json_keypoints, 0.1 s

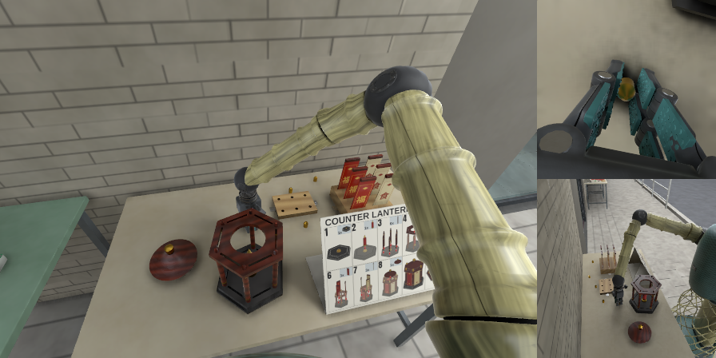R 731 36 21, 0 0 -100, -36 93 0, 19. Base. Head -3 40. Camera 135 -4 759, 76 -4 -65, -5 -100 0
{"arm": {"points": [731.5, 35.8, 140.6, 738.3, 18.0, 20.5, 724.2, 54.3, 20.6]}, "base": [0.0, 0.0, 0.000], "head": [-0.052, 0.703]}

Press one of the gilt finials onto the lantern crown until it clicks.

{"arm": {"points": [731.8, 35.1, 140.5, 735.2, 26.1, 20.5, 727.9, 44.8, 20.6]}, "base": [0.2, 0.0, 0.000]}
